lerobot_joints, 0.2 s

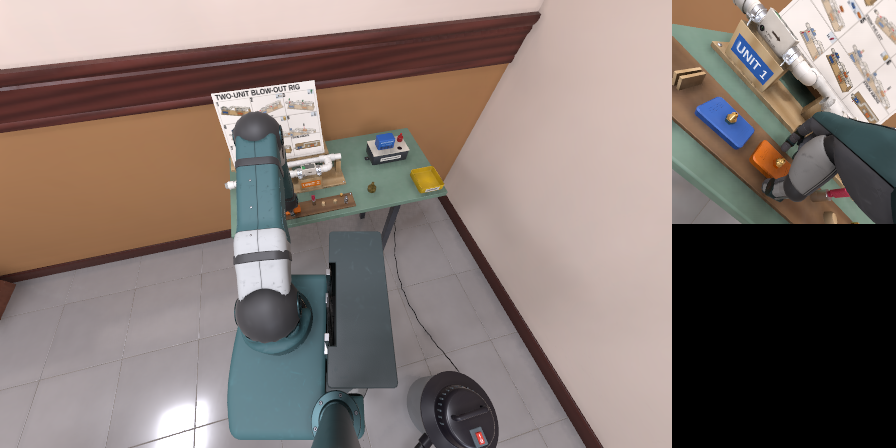R joints 83 63 107 -29 -9, 135 -528 30, -9 -4 -100, 24 -97 2, 31, tips 15 15 124, 15 79 125, 6 43 74. Torso joints 775. Base. Head -90 58. Camera -60 104 912, 0 -53 -85, -100 0 0
{"j1.pos": 82.9, "j2.pos": 62.9, "j3.pos": 107.4, "j4.pos": -28.9, "j5.pos": -8.8, "grip.pos": 32, "thumb_x.pos": 14.8, "thumb_y.pos": 15.2, "thumb_z.pos": 124.2, "index_x.pos": 15.0, "index_y.pos": 78.6, "index_z.pos": 125.4, "middle_x.pos": 6.4, "middle_y.pos": 43.2, "middle_z.pos": 73.9, "t1.pos": 775.3, "forward.pos": 0.0, "left.pos": 0.0, "turn_left.pos": 0.0, "pan.pos": -90.1, "tilt.pos": 58.1}

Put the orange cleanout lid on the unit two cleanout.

{"j1.pos": 83.1, "j2.pos": 64.3, "j3.pos": 106.4, "j4.pos": -29.3, "j5.pos": -8.9, "grip.pos": 32, "thumb_x.pos": 14.9, "thumb_y.pos": 15.2, "thumb_z.pos": 124.2, "index_x.pos": 15.0, "index_y.pos": 78.7, "index_z.pos": 125.4, "middle_x.pos": 6.3, "middle_y.pos": 42.7, "middle_z.pos": 73.4, "t1.pos": 775.3, "forward.pos": -0.3, "left.pos": 0.0, "turn_left.pos": 0.0, "pan.pos": -90.0, "tilt.pos": 58.1}
